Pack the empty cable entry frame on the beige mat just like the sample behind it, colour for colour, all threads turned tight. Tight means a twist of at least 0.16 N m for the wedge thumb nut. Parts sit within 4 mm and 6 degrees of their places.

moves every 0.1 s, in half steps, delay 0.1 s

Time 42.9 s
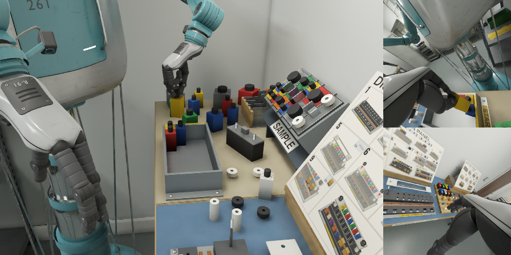C527 R464556327500600500577500436096t515488623i521606624m504606625e384545356 L489580468499600500570500571003t515467624i517443625m506455563e496519551

L511502479499462498500t503485495
L509506479500462500500e484512508
L508516482500468500500e480524503
L506532483500478500500
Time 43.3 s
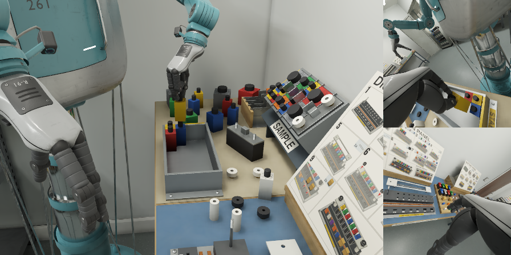C527 R464556327500600500577500436096t515488623i521606624m504606625e384545356 L492582463500600500546500589003t516467624i517443625m506455563e493522552

L506534487
L503518492499496498500
L502504499
hold
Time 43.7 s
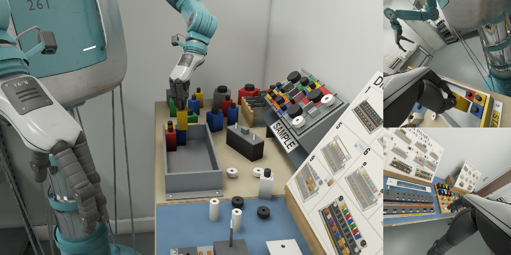C527 R464556327500600500577500436096t515488623i521606624m504606625e384545356 L492587461500600500541500591003t516467624i517443625m506455563e491526551

hold
hold
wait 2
L499506498496496501500
L501510497493490503500t504485495
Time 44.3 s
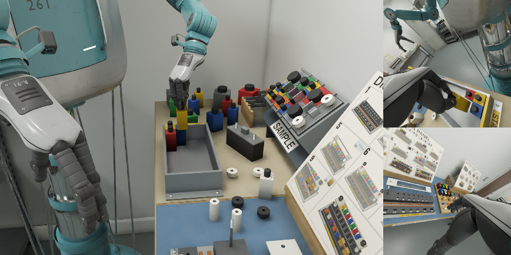C527 R464556327500600500577500436096t515488623i521606624m504606625e384545356 L492587461500600500541500591003t516467624i517443625m506455563e491526551

L499514498
L498514501
L498514501
L500516500
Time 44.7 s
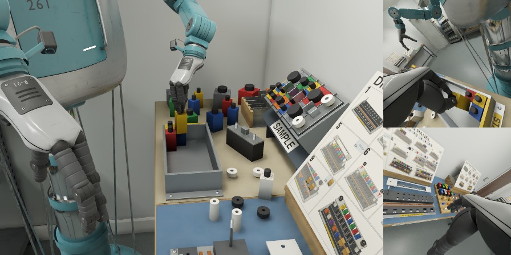C527 R464556327500600500577500436096t515488623i521606624m504606625e384545356 L492590461499600497537503593003t518467624i517443625m506455563e489527551

L498528501
L497540503503500503500
L498546501503500503500t499486496
L498544501503500503500
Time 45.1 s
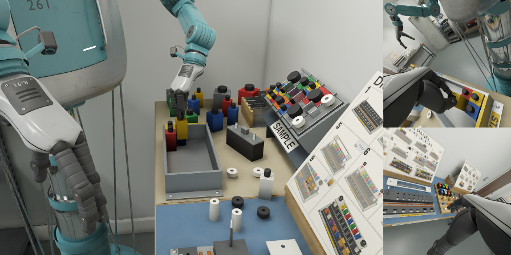C527 R464556327500600500577500436096t515488623i521606624m504606625e384545356 L492596461498600498537503593003t518467624i517443625m506455563e487531550

L497540503
L499530503
L500520500
L500514500
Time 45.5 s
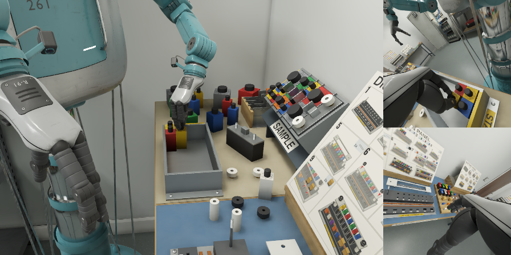C527 R464556327500600500577500436096t515488623i521606624m504606625e384545356 L492603461497600499537502593003t515467624i517443625m506455563e486533548

L500506500t502490497i501510496
Lt502494498i500506498
hold
hold
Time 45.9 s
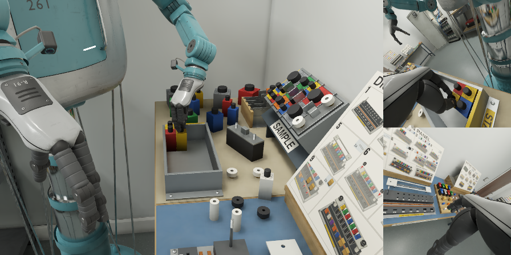C527 R464556327500600500577500436096t515488623i521606624m504606625e384545356 L492604461497600499537502593004t516468624i517443625m506455563e485534548

Lt500496499i500503499
Lt500499500i501500500
Lt500501500i501499500
Lt500501500i500499500
Lt500502500i500498500
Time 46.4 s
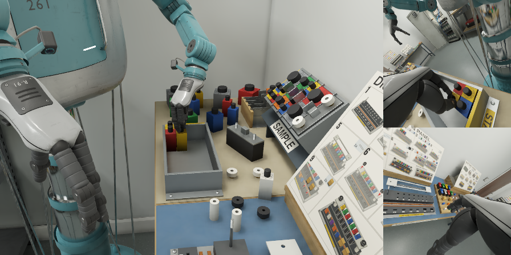C527 R464556327500600500577500436096t515488623i521606624m504606625e384545356 L492604461497600499537502593005t516469624i517441626m506455563e485534548

hold
hold
Li499497500m500501503
L500488504t500499500m500503504
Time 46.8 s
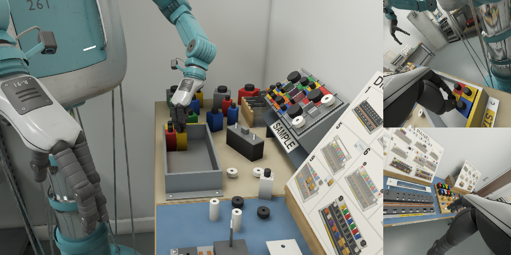C527 R464556327500600500577500436096t515488623i521606624m504606625e384545356 L492604461497600499537502593008t516470624i517439626m506455563e485534548

L499464513501498502500m500501507
L497460537500494500500t499499500i499499500m500500504
L494478573502490499500m500500503
L491494587500488500500m500500502e502404555
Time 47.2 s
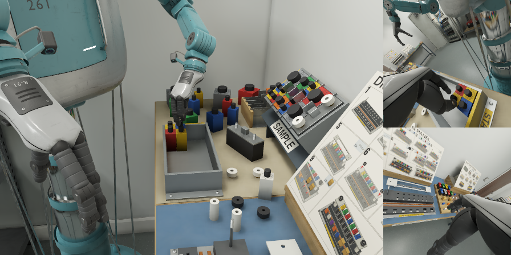C527 R464556327500600500577500436096t515488623i521606624m504606625e384545356 L492599465497600499535502594008t516470624i516437626m506457569e487528552

L492500578500490500500m500500502e514404537
L494500567500492500500m500500502e523410521
L494500562502492499500m500500502e505432519
L491502566502492499500m500500502e455468534
